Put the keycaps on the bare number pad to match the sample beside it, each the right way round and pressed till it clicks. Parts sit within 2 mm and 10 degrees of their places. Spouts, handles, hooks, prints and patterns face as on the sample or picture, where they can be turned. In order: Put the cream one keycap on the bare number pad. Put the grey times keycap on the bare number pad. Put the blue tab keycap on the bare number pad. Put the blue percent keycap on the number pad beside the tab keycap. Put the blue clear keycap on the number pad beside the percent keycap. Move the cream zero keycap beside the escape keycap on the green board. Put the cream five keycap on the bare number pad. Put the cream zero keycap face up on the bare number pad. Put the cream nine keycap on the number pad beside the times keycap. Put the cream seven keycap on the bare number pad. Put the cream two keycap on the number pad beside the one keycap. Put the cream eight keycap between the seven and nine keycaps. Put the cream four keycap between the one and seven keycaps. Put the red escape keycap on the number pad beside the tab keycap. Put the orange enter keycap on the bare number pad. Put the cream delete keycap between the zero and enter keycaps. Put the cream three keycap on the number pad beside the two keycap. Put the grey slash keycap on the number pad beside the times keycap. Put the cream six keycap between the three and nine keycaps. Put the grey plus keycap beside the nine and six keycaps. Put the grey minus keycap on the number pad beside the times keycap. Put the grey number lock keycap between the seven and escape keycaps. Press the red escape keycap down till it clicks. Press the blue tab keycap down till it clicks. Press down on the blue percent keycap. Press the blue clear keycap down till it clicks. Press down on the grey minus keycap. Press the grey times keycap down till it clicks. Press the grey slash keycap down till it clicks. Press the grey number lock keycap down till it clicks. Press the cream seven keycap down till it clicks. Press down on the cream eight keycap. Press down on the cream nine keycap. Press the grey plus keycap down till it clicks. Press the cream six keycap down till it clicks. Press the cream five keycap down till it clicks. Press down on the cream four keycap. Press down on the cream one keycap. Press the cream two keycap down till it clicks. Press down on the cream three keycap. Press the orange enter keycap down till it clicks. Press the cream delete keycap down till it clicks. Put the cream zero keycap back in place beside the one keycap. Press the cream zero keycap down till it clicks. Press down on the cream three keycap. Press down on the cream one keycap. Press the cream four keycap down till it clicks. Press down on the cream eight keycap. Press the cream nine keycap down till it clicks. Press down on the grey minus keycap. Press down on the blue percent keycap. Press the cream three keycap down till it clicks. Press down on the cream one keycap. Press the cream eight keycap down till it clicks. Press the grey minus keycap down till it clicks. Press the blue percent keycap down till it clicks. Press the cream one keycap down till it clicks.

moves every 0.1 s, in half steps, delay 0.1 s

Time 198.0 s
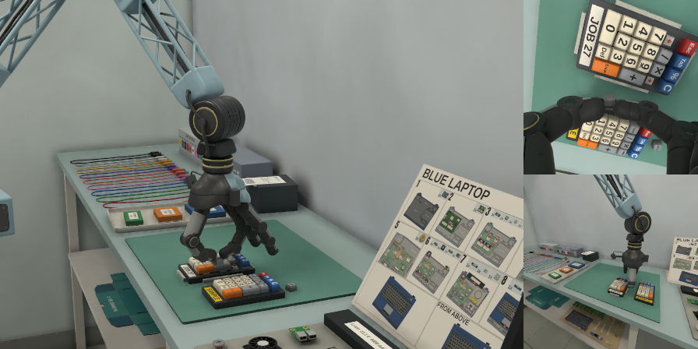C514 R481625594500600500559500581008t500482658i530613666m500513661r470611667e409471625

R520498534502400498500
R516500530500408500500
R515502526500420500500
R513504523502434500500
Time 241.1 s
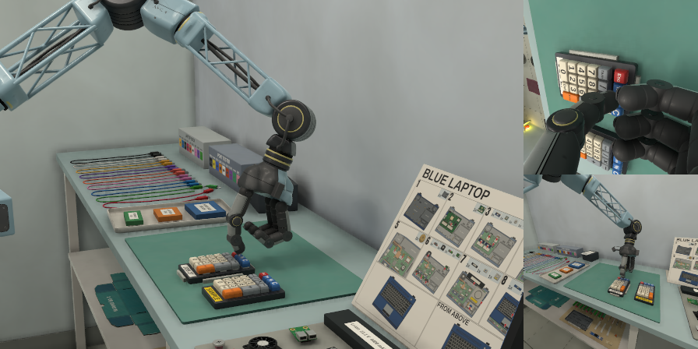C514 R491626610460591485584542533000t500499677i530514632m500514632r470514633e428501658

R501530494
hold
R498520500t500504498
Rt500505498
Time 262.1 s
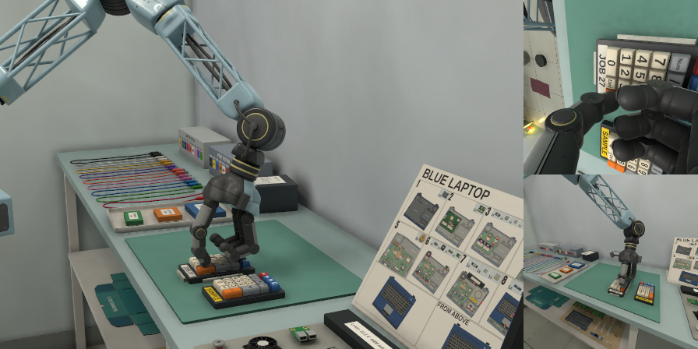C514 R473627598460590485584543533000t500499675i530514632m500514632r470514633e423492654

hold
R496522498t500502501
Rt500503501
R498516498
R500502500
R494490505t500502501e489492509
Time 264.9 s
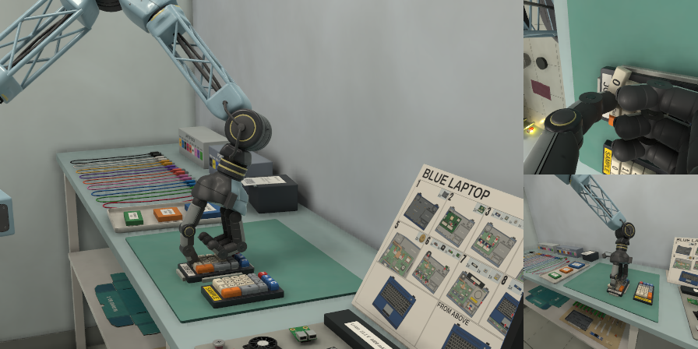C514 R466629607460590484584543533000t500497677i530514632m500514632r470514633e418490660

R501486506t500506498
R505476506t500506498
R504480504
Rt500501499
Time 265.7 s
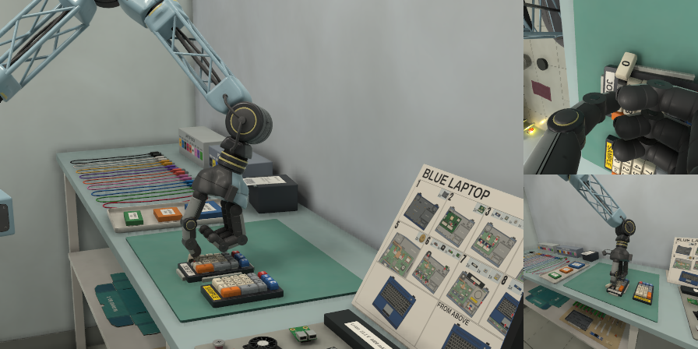C514 R467625607460591485584542533000t500501676i530514632m500514632r470514633e416488660

R523488507
R548476513
R568462514
R583452519e520520498
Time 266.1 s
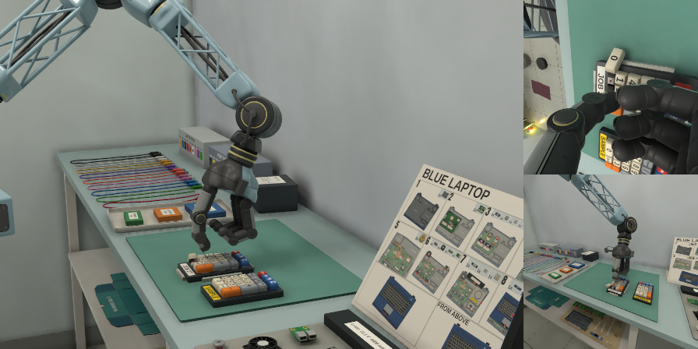C514 R476620610460591484584542533000t500500676i530514632m500514632r470514633e418490659

R591450520e526526497
R595450521e532530494
R595448521e533532490
R587452520e533534488
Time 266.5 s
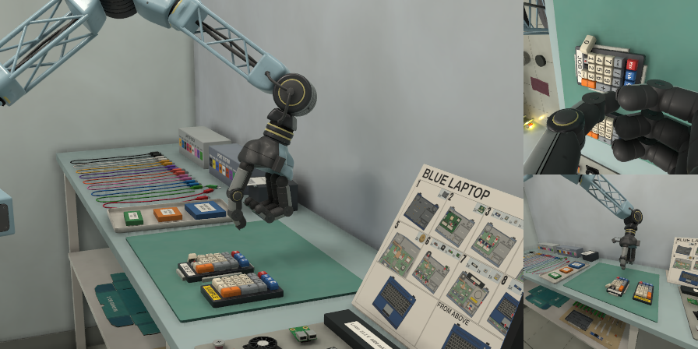C514 R497608615460591484584543533000t500500676i530514632m500514632r470514633e424495658

R574460518
R552472512
R531484507
R512494503
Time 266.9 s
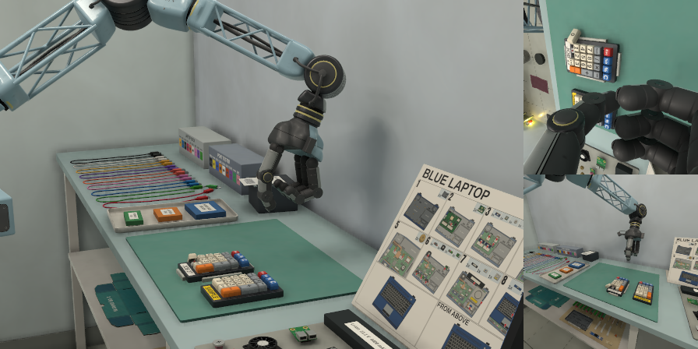C514 R507602617460590484584543533000t500500676i530514632m500514632r470514633e429501656

hold
hold
hold
Rt500498500i500500501m500500501r500501501
Rt500484506i500509518m500505516r500510518
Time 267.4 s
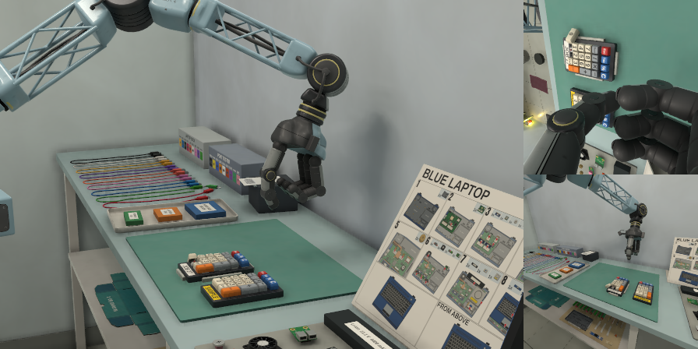C514 R507602617460591485584542533000t500500676i530514633m500514632r470514633e429501655

Rt500455510i500544541m500528539r500544541
Rt500428505i500585534m500559543r500582536
Rt500427496i500595505m500568526r500590509
Rt500447491i500561488r500563487
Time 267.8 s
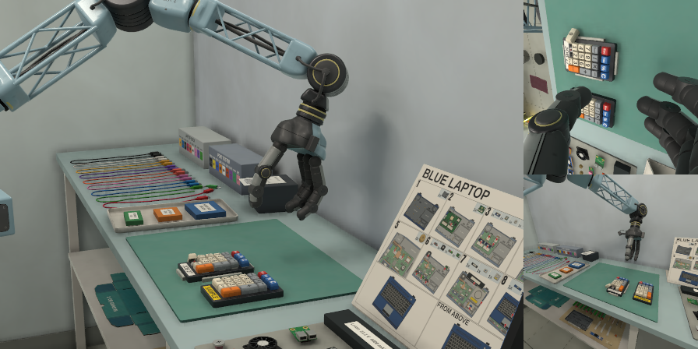C514 R507602617460591485584542533106t500439685i530594674m500568680r470592676e429501655

Rt500469491i500527486m500522498r500527486
Ri500510493r500514489
Ri500507495
Rt500499499i500504497m500498500
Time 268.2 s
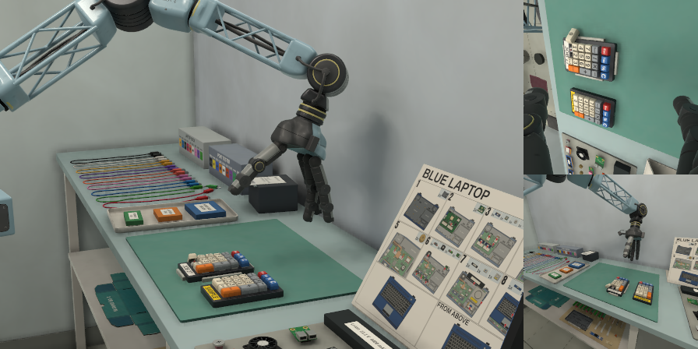C514 R507602617460591485584542533152t500409677i530624658m500590678r470624658e429501655

R498500500t500504499m500494500
R496502500500500498500t500507499m500491500
R490504501t500509499m500490500
R484506500502502496500t500510500m500490500
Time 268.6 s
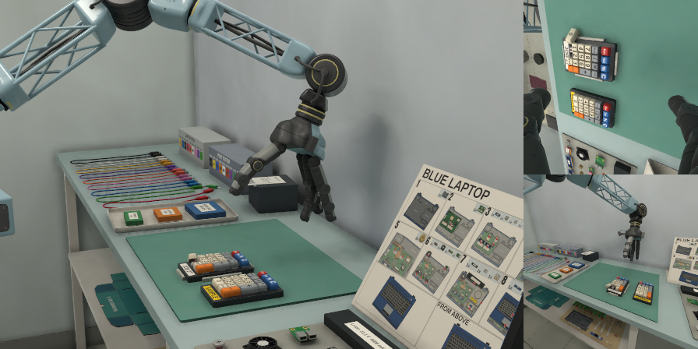C514 R506603617461591485585542533140t500416676i530624658m500580678r470625657e428500656

R478510500503502494500t500509500m500490500
R470514501503502492500t500508500m500489500
R464516502503502490500t500506500m500489500
R458518501505504489500t500506500m500489500
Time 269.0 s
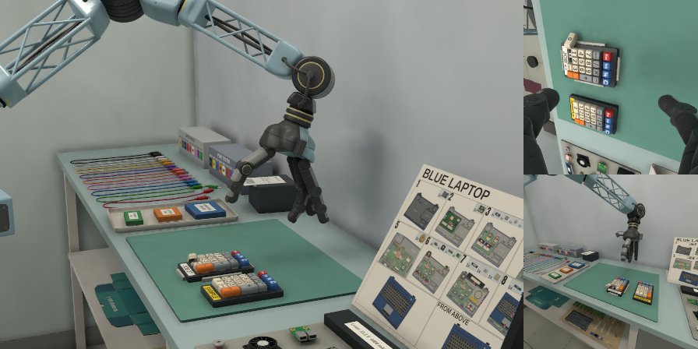C514 R500606617467594488588535532115t500427677i530624658m500565678r470625657e423494657

R456518499505504489500t500507500m500489500
R454522501505504487500t500508499m500489500
R452522503505504487500t500508499m500489500e458464507
R450522502505504487500t500508499m500488498
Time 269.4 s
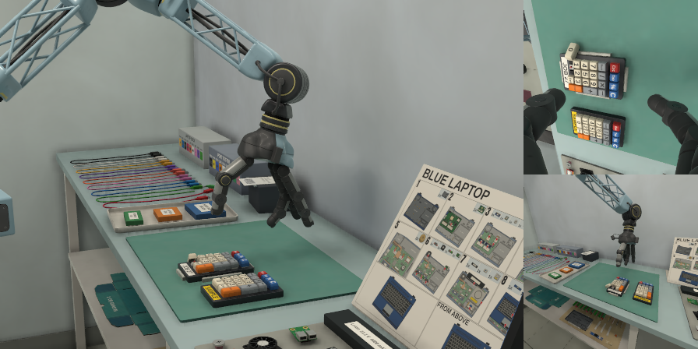C514 R491611617474596492591527531096t500434676i530624658m500554678r470625657e415486657

R452522501503504488500t500509500m500488493
R452522499503504488500t500509500m500489488
R452520501505504487500t500510500m500490485
R452522501505504487500t500510500m500490489
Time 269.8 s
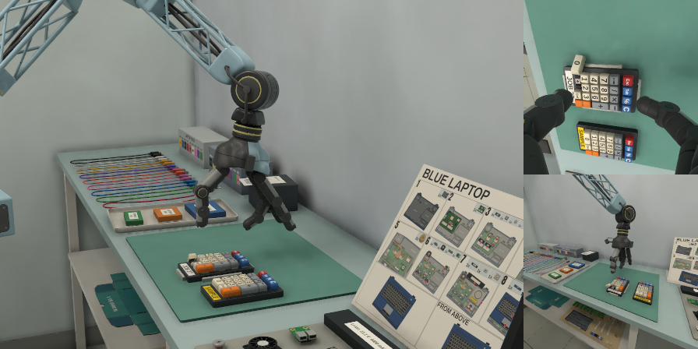C514 R480616618484599496594517529067t500445676i530624658m500536664r470625657e407478656

R452522499505504487500t500510497m500490494
R452522501503504488500t500510491m500490498
R454520501503504488500t500511486m500494499
R458520503503504488500t500510485m500495500
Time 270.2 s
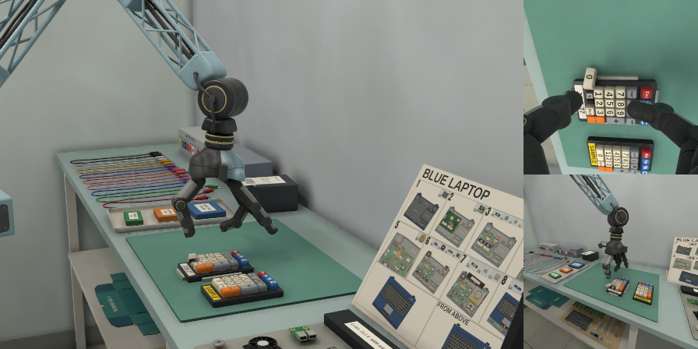C514 R471621618493600498596507526043t500460666i530624658m500526660r470625657e400472653

R464518500503504490500t500510490
R468514500503502492500t500508495m500498500
R476510501501502494500t500507499
R482508500502502496500t500506500
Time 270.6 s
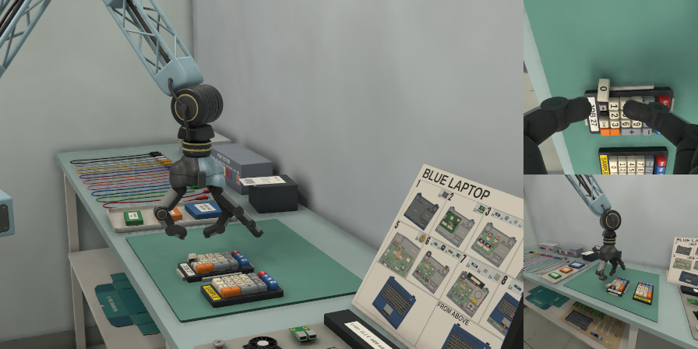C514 R465624618499600500597501524031t500469657i530624658m500524660r470625657e395468650

R490506501t500505501
R494502501t500504500m500497499r500499501
R498500500t500504499i500497502m500494498r500495505
Rt500499500i500501499m500501500r500500499
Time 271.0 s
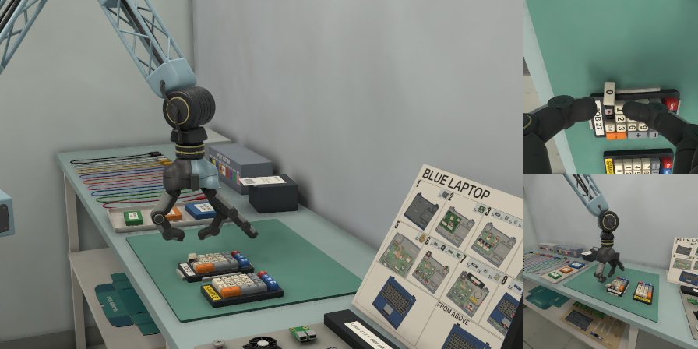C514 R463624618500600500597500524024t500474658i530623659m500521659r470624658e395468649

Rt500501500i500503497r500501499
Ri500505496r500504496
Rt500501500i500504496
Ri500502498e499496492
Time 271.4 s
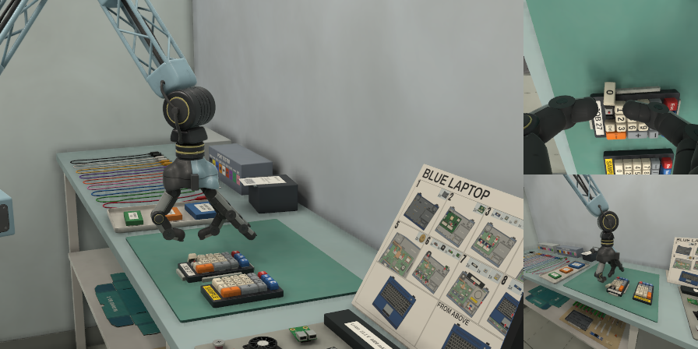C514 R463624618499600500597501524026t500474658i530624658m500524660r470622660e395468649

Rr500505496e500492478
Rr500503497e498488468
Re500488466
Re498490468
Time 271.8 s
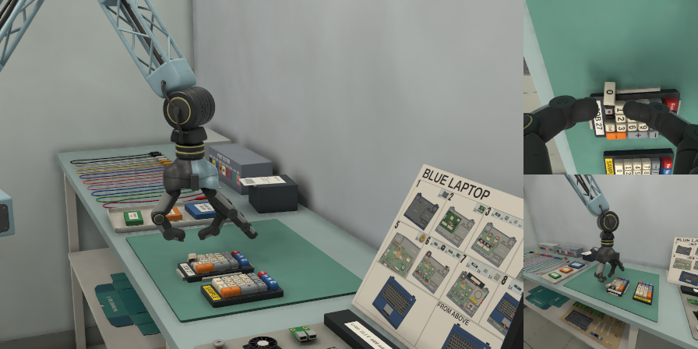C514 R463624618499600500597501524026t500474658i530625657m500524660r470624657e395466644

Re499490470
Re499492470
R500500500e501492470
Re499492470
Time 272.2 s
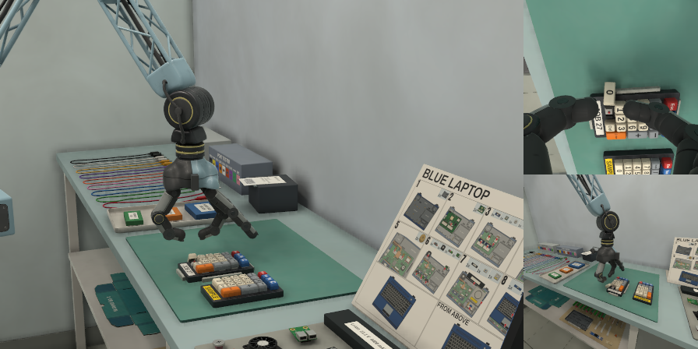C514 R464624618500600500597500524026t500474658i530625657m500524660r470624657e395464638

Re499492470
Re499494470
Re501494472
R500500500500500498500t500502500m500498500e499496476
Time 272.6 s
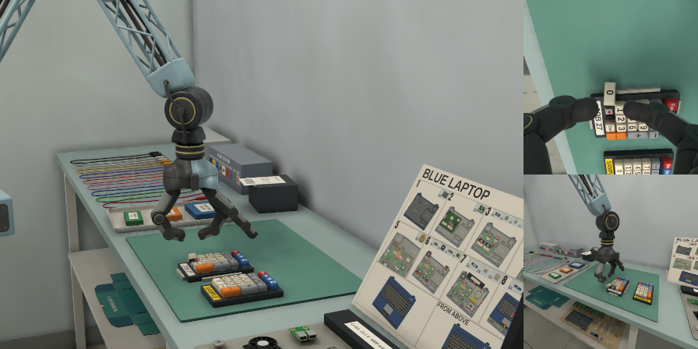C514 R463624618499600500597500524026t500474658i530625657m500524660r470625657e395463632

R500502500494500497500t500501499m500498499e496496500
R498504502485502494500t500503499i500496504m500494498r500496504e491500527
R498508504479502490500t500499500i500500499m500499500r500501500
R496510504475502489500t500502499i500498502m500497499r500498502e486504556
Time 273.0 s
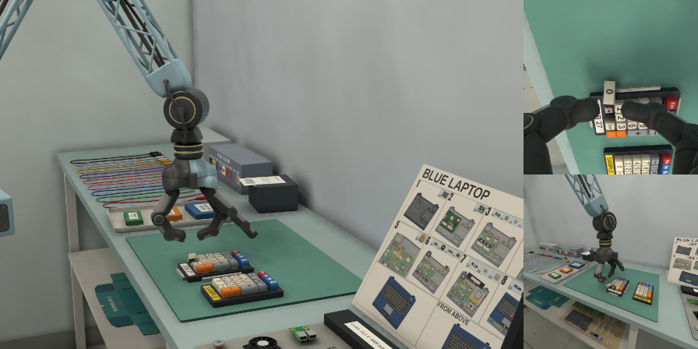C514 R463625618504600491597498523021t500476657i530623659m500520659r470624658e394463636

R496510504472502487500t500500501i500502498m500501501r500501499e487508562
R498510504472502487500m500501501e488512572
R498510504472502487500e487518584
R498510502473502489500i500503497r500503497e487524594
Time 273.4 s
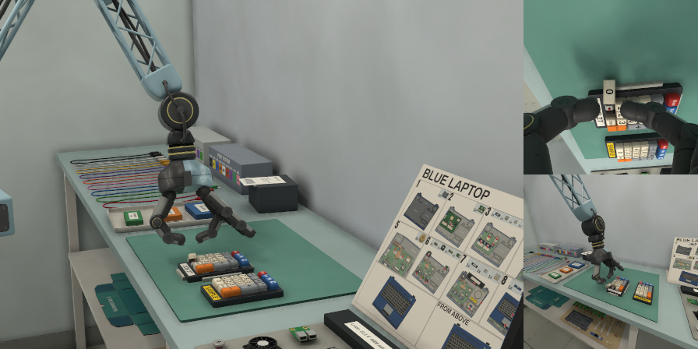C514 R463627619512596473597494522021t500476658i530621660m500521660r470623659e391465649

R496508502473502489500e485532600
R498510504473500489500e484538605
R498512504471500489500e482546611
R498512504469500489500e479558621
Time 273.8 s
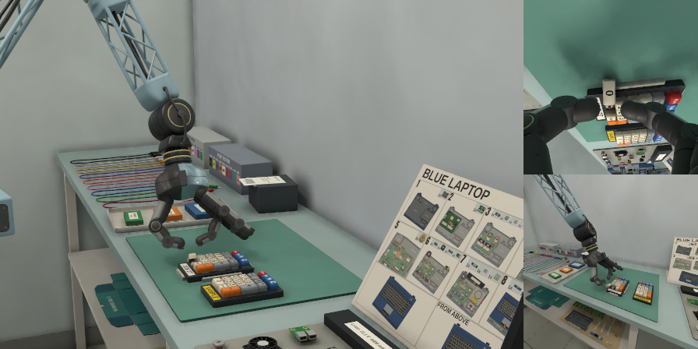C514 R463629619518588456597491522022t500476658i530622660m500521660r470623659e388472669

R496512504466500488500i500504496e476570629
R496512504466500488500e474578626
R498510502471500489500e474574608
R500508502479500492500e477562581
